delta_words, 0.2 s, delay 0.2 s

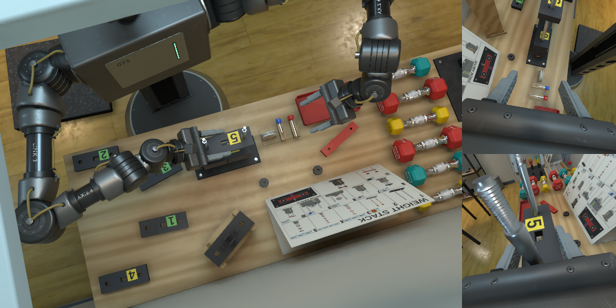R -19 1054 229, 88 41 26, 28 0 -96, 56. L 226 1025 299, -62 76 -18, -28 0 96, 72. Base. Camera 1311, 0 98 18, 100 0 0

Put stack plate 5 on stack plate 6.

R left 1 down 88 away 1 tipaway 0 close 10 L away 1 B500500500
